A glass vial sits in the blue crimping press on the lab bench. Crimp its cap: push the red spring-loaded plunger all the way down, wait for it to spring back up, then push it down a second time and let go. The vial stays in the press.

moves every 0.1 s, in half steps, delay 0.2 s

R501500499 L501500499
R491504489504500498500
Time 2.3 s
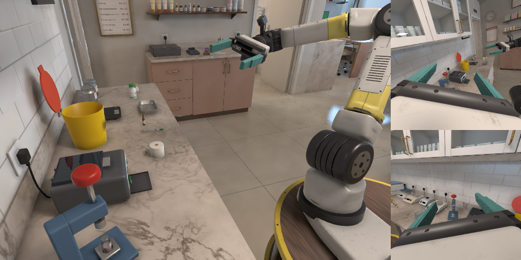C529 R522536428429507430431473567110e638514424 L565518303421507561558543569110e686519317

R478508474510500495500
R460514455515500492500
R443522438522500488500
R435526429526502486500
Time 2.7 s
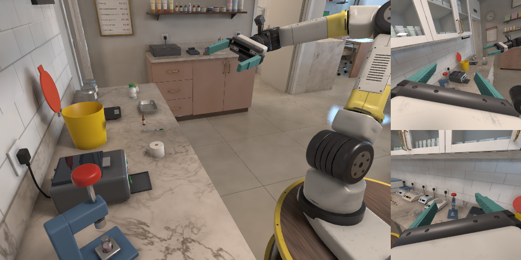C529 R517538423430514430430471565110e635511421 L565518303421507561558543569110e686519317

R434526427526502486473
R435524429525500488500
R435526429525500488466
R437526430526502486500
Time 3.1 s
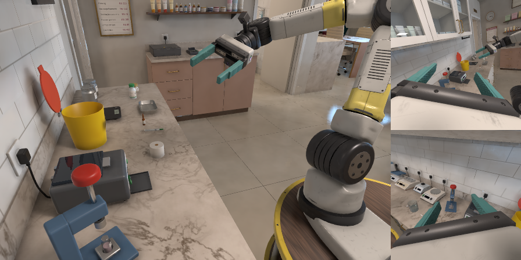C529 R502544407432535435427466559083e625503412 L565518302421507561558543569110e686519317

R437524430526502486465
R435524432525502488500
R437524433525502488465
R437522433526500486500
